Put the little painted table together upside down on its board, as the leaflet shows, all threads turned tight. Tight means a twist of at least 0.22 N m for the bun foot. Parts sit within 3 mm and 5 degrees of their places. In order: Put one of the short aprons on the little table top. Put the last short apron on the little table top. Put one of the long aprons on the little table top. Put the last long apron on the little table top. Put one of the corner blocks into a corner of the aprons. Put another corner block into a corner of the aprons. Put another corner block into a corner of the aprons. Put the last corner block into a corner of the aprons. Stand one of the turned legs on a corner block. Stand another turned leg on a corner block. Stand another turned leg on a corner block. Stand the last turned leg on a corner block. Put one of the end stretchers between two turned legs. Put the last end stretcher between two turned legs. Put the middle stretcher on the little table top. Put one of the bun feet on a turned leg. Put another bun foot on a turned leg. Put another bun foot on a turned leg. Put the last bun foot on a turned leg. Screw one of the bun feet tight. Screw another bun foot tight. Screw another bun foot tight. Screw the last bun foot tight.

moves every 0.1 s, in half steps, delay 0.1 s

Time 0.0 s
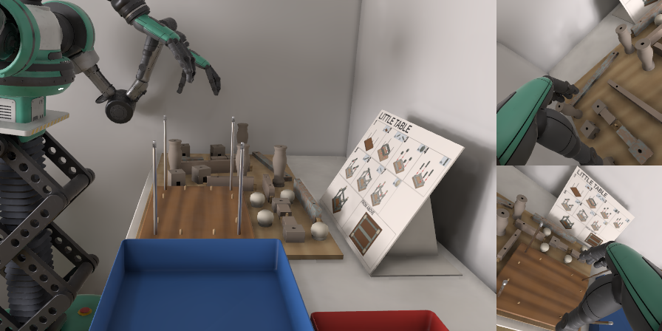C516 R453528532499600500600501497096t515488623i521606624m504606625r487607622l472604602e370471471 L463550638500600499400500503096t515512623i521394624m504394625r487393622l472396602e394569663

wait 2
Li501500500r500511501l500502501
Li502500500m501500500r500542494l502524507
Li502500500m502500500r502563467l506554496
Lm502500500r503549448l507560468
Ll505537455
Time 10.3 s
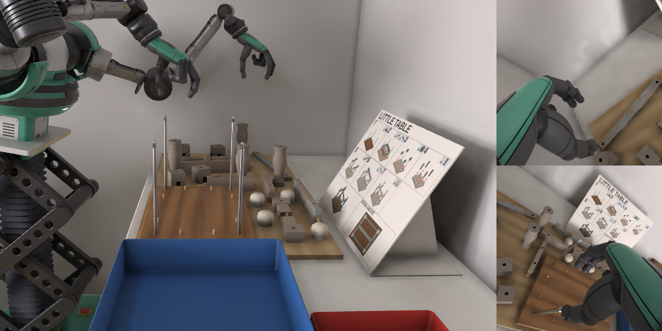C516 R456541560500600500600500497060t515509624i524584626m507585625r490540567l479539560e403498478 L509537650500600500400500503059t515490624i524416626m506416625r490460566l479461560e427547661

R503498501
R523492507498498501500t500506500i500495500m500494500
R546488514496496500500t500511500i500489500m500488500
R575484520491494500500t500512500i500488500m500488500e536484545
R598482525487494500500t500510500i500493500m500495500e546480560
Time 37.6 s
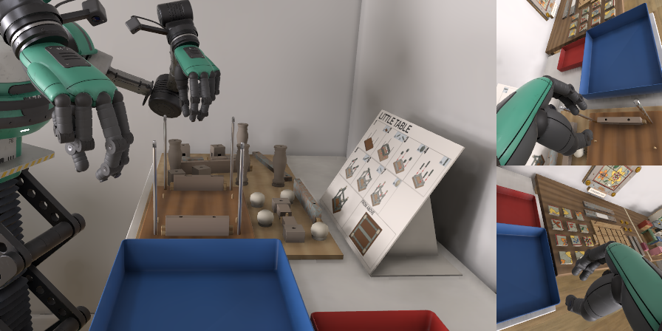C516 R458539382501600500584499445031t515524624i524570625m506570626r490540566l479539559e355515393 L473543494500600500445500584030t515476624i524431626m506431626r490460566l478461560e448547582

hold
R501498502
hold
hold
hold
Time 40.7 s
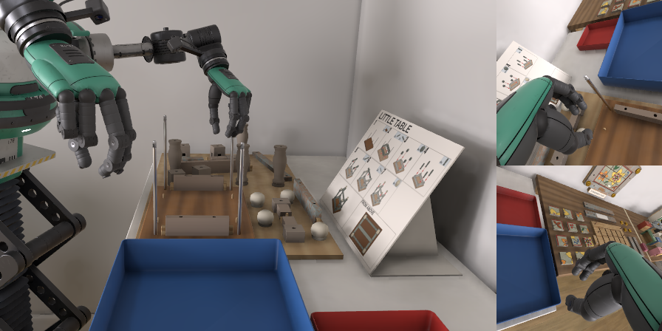C516 R458538384501600499584499445031t515524624i524570625m506570626r490540566l479539559e355516393 L491555509492599488424502564029t515475624i524431626m506431626r490460566l478461560e443516610

L574550561486466509500
L573552559486466509500
L573550559485466507500
L573550559485466505500
L574550561486464502500
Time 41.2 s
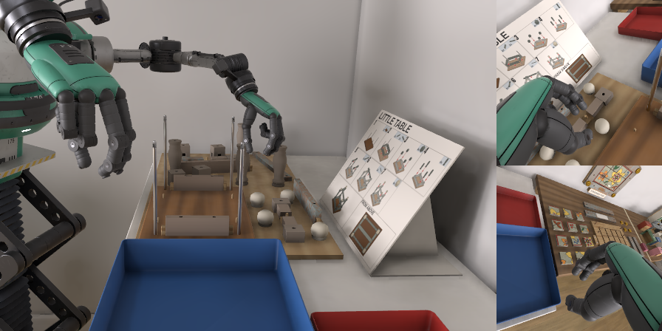C516 R458538384501600499584499445031t515524624i524570625m506570626r490540566l479539559e355516393 L511569524490596472407502538029t515475624i524431626m506431626r490460566l478461560e440522615

L574552561486464502500e496516502
L572552560484466503500
L572550560483466501500
L572552560483466501500
L569550554485468500500
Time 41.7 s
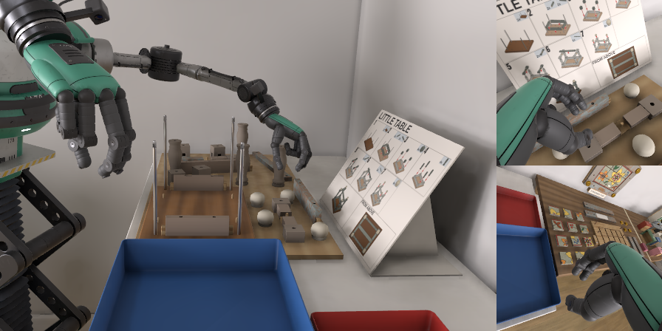C516 R458538384501600499584499445031t515524624i524570625m506570626r490540566l479539559e355515393 L531583539499590457400502506029t515475624i524431626m506431626r490460566l478461560e440528614

L547548535489478501500
L525542517496488500500
L509524505
L502506499500498500500
L500498500
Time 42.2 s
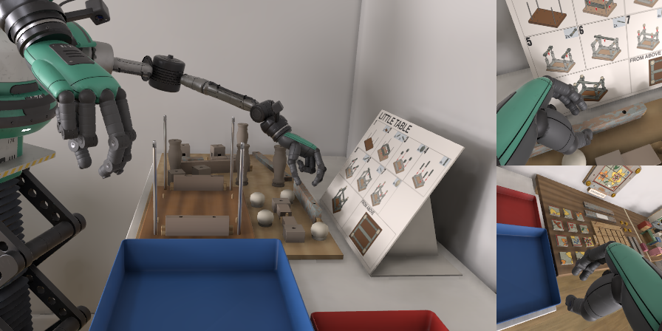C516 R458538384501600499584499445031t515524624i524570625m506570626r490540566l479539559e355515393 L542594547505586450401500489029t515475624i524431626m506431626r490460566l478461560e442534610

hold
L500500500
L500508500
L500518500
L500530500
L498536501e505508491
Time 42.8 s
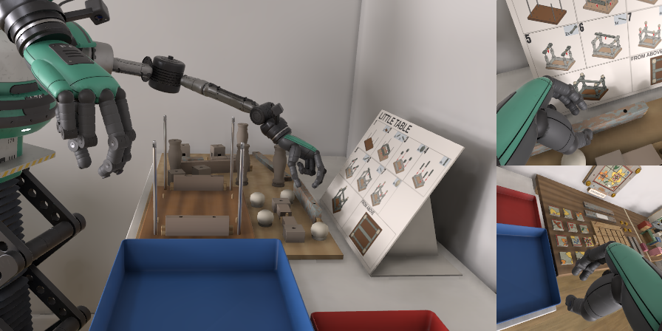C516 R458538384501600499584499445031t515524624i524570625m506570626r490540566l479539559e355515393 L543596547506586450401500489029t515475624i524431626m506431626r490460566l478461560e442535609

L498534501
L500524500
L500514500
hold
hold
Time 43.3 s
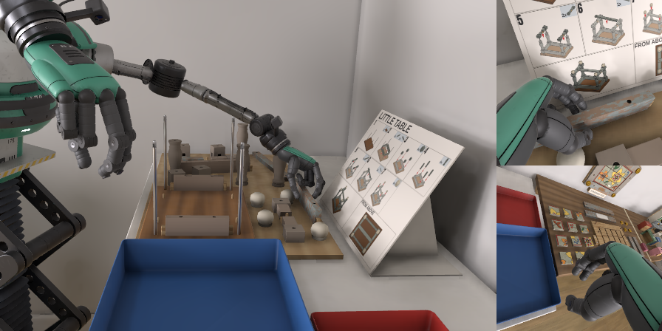C516 R458538384501600499584499445031t515524624i524570625m506570626r490540566l479539559e355516393 L542603547506586450401500489029t515475624i524431626m506431626r490460566l478461560e443537607

hold
Lt501488500i498506500m497506501
hold
Lt501488500i498506500m498507500
Lt500493500i499506500m500508499
Lt500491499i499506500m501509498
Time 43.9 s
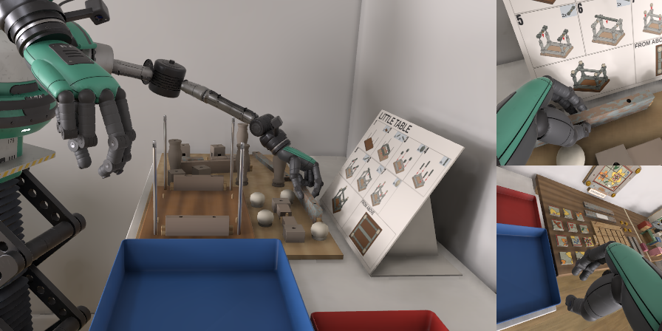C516 R458538384501600499584499445031t515524624i524570625m506570626r490540566l479539559e355516393 L542603547506586450401500489013t516465625i522436626m503437627r490460566l478461560e443537607

Lt501487497i500506500m501509498
Lt501483495i500506500m501510497
Lt499484495i500508499
Lt498486495
Lt497486495m500509496
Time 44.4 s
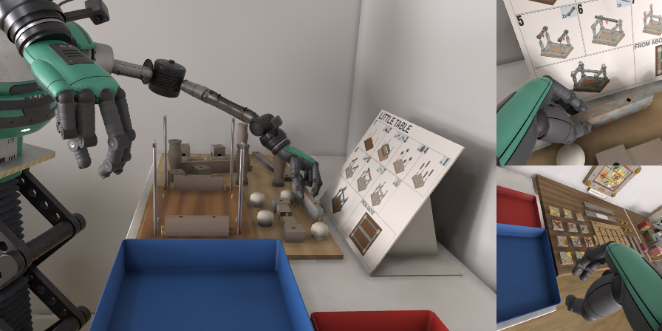C516 R458538384501600499584499445031t515524624i524570625m506570626r490540566l479539559e355516393 L542603547506586450401500489011t516464626i522438628m504439628r490460566l478461560e443537607

hold
hold
L500476500
L500448500
L497416497
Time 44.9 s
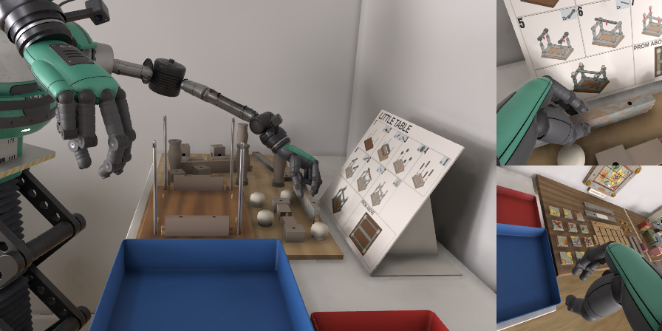C516 R458538384501600499584499445031t515524624i524570625m506570626r490540566l479539559e355516393 L542600547506586450401500489011t515465626i522439628m504439627r490460566l478461560e443536608

L488400492
L474396486e487456530
L458404475
L443414467501502502500
L435422459
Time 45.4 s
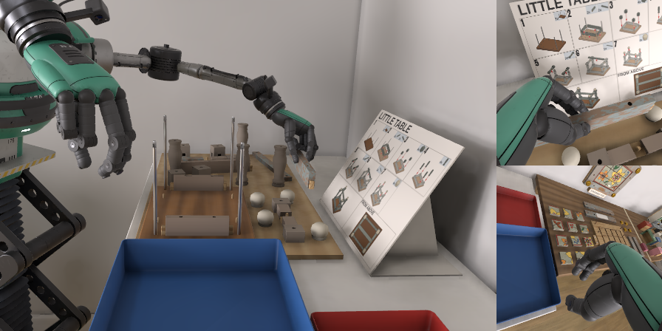C516 R458538384501600499584499445031t515524624i524570625m506570626r490540566l479539559e355516393 L536576544506587450401500489011t514465626i522439628m504439627r490460566l478461560e440527615

L427434457
L421448453
L415470449500504500500
L411492446e487492515
L417522450
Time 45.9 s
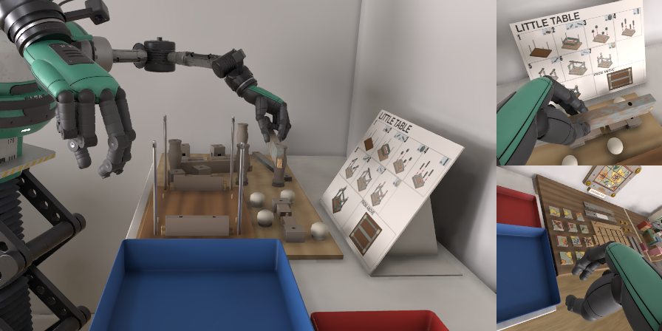C516 R458538384501600499584499445031t515524624i524570625m506570626r490540566l479539559e355516393 L515563532505587451400501490011t514465626i522439628m504439627r490460566l478461560e435522621

L431546459
L454568473499502503500
L478578486
L491586495
L497584499e505524491
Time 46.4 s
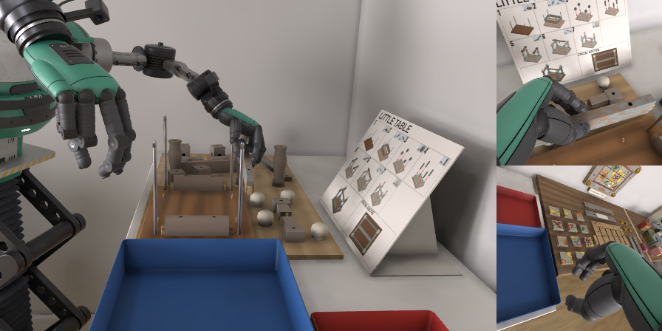C516 R458538384501600499584499445031t515524624i524570625m506570626r490540566l479539559e355515393 L502578524504587450400500491011t514465626i522439628m504439627r490460566l478461560e434526622

L500570500e505518491
L500550500
L499528503
hold
hold
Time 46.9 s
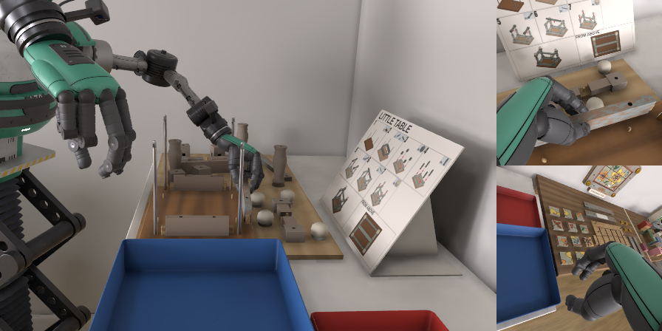C516 R458538384501600499584499445031t515524624i524570625m506570626r490540566l479539559e355515393 L502592524504586450400499492011t514465626i522439628m504439627r490460566l478461560e435531620

hold
hold
hold
L500496500
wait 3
L493500499
L486502498499498498500
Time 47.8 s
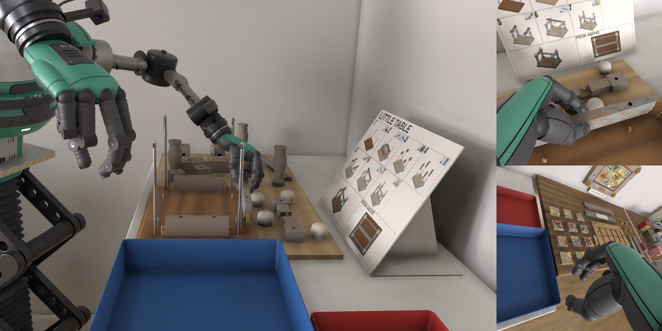C516 R458538384501600499584499445031t515524624i524570625m506570626r490540566l479539559e355515393 L502592524504587450400500492011t514465626i522439628m504439627r490460566l478461560e435531620

L479504498498496496500
L475504498497496497500
L477504497497496499500
L484502499
L491504500499498498500
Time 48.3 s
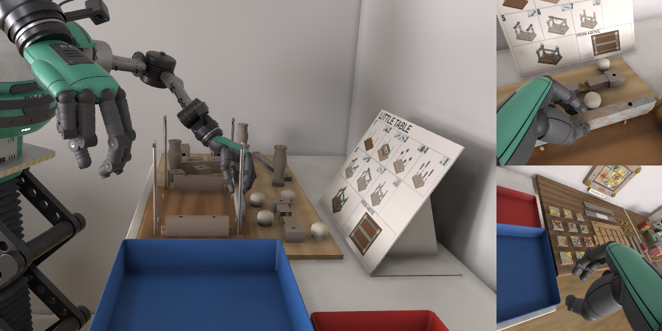C516 R458538384501600499584499445031t515524624i524570625m506570626r490540566l479539559e355515393 L497593524507585449401501489011t514465626i522439628m504439627r490460566l478461560e434532622

L496504500
L498504501500500500500
L500504500
L500506500
L500508500
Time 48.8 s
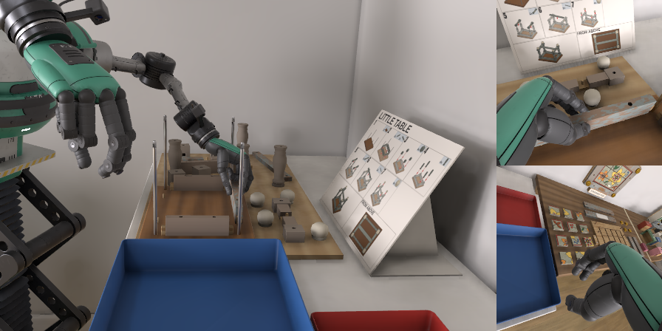C516 R458538384501600499584499445031t515524624i524570625m506570626r490540566l479539559e355515393 L496594524508585448401501488011t514465626i522439628m504439627r490460566l478461560e433533622

L500510500
L500512500
L500514500
L500512500
L500506500
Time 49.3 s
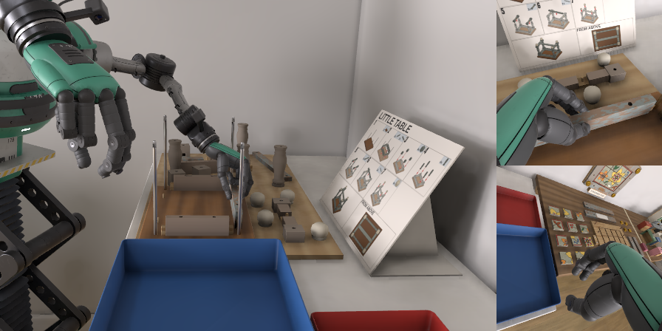C516 R458538384501600499584499445031t515524624i524570625m506570626r490540566l479539559e355515393 L496597524507585448401501488011t514465626i522439628m504439627r490460566l478461560e433534621

hold
hold
hold
Lt498496499i500505499m500507498
L499500498503500501500t499499499i500502499m500502499
L499498498500500500500t500500499i500499500m500499500
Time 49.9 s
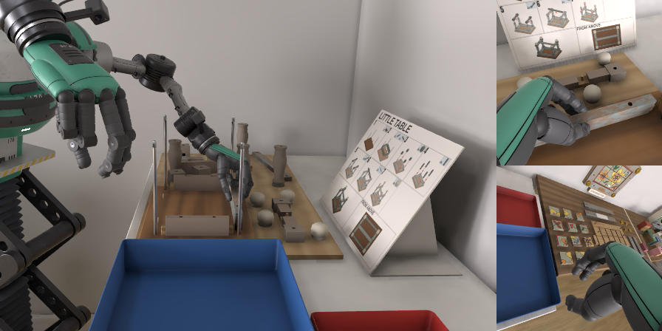C516 R458538384501600499584499445031t515524624i524570625m506570626r490540566l479539559e355515393 L496598524508585448401501488011t514466626i522439628m504439627r490460566l478461560e433535621

L498496501t501500500i499498500m500498500
L499488507t501500500i499497500m500498500
L498474514t500502500i499497500m500497500
L497450517t500505499i500494499m500495499
L497424517t500508499i501493499m501492499e486464522
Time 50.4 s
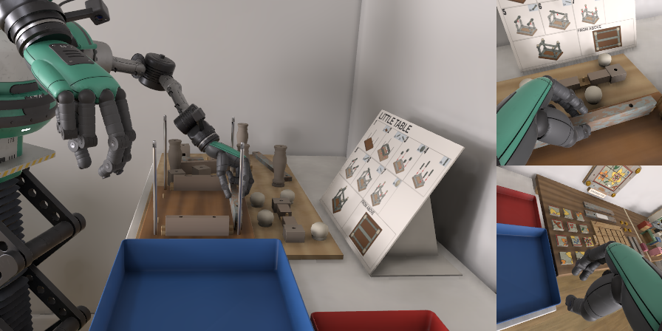C516 R458538384501600499584499445031t515524624i524570625m506570626r490540566l479539559e355515393 L495595525508585448401501488016t514468626i521437627m504436627r490460566l478461560e432534623

L496404511t501507499i502494498m502493498e489460518
L497392503i502497499m502497499e493462510
L497388499t501501500m501501500
L497386499i500501500m501502500
L498386501i500501500
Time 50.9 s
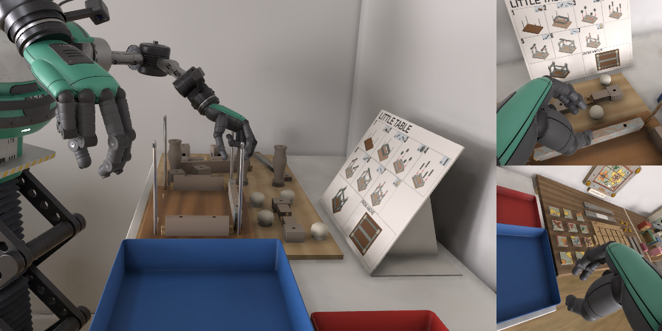C516 R458538384501600499584499445031t515524624i524570625m506570626r490540566l479539559e355516393 L495570527508585448401502488031t515476624i523430626m506429626r490460566l478461560e430524627

L500390500
L499408498
L499432498e503474497
L500462500
hold
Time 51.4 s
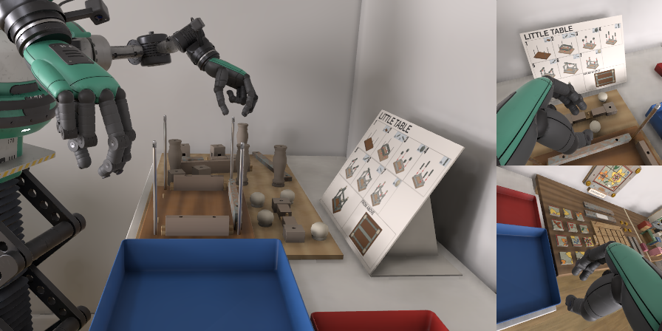C516 R458538384501600499584499445031t515524624i524570625m506570626r490540566l479539559e355515393 L495544527508585448401502488030t515476625i523431626m506431626r490460566l478461560e430517626

hold
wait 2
L500498500
B499500504
B495499516
B491497533
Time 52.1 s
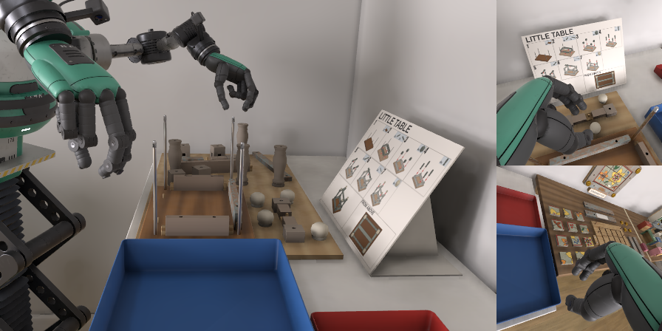C516 R459538384501600499584499446031t515524624i524570625m506570626r490540566l479539559e355515393 L495543528508585449401502487030t515476625i523431626m506431626r490460566l478461560e430517626

B486496549
B483496561
B481496567
B482495566
B484495561
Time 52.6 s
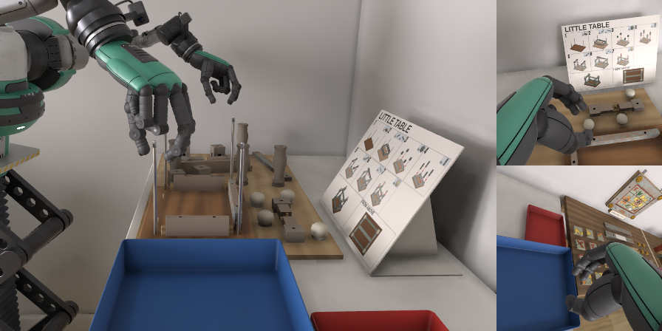C516 R474538405501600499592499462031t515524624i524570625m506570626r490540566l479539559e372515395 L484543553517585451405502469030t515476625i523431626m506431626r490460566l478461560e402516638

B486496550
B490498536
B495499518
hold
hold
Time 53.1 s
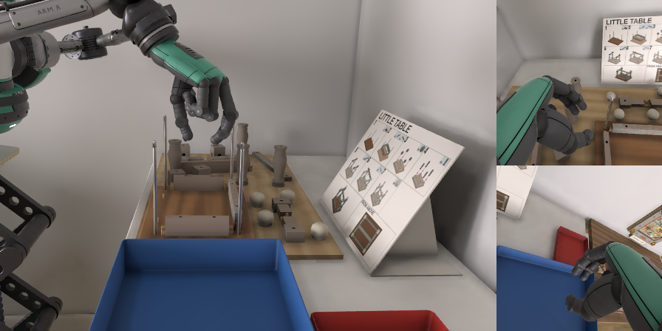C516 R485538426501600499597499477031t515524624i524570625m506570626r490540566l479539559e385515399 L470542573525585454411502455030t515476625i523431626m506431626r490460566l478461560e376517644

hold
hold
hold
hold
L500500500
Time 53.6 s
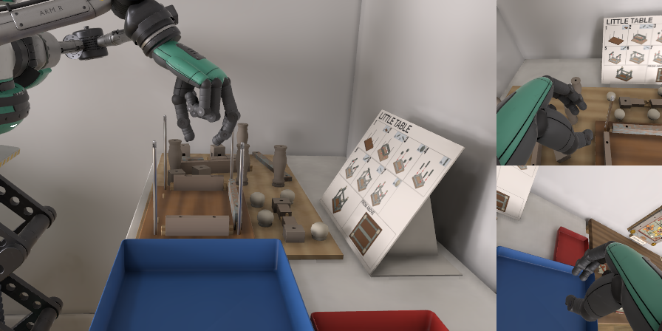C516 R485538426501600499597499477031t515524624i524570625m506570626r490540566l479539559e385515399 L471543573525585454411502455030t515476625i523431626m506431626r490460566l478461560e376517644

hold
hold
hold
L501510511504512500500t500499500
L504522522509526500500
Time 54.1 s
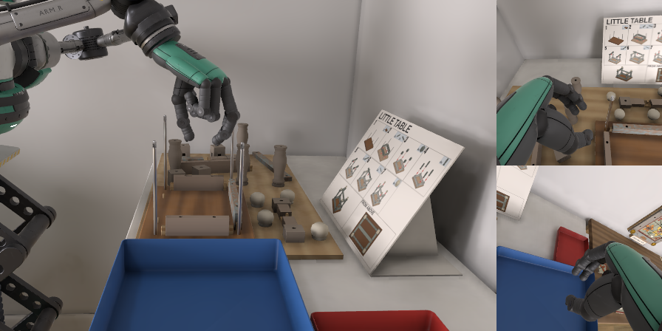C516 R485538426501600499597499477031t515524624i524570625m506570626r490540566l479539559e385515399 L471543573524585454410502456030t515476625i523431626m506431626r490460566l478461560e376517644

L505536535512540503500
L507544543514548502500
L508548545516552501500
L508548545518554501500
L508548545519554498500
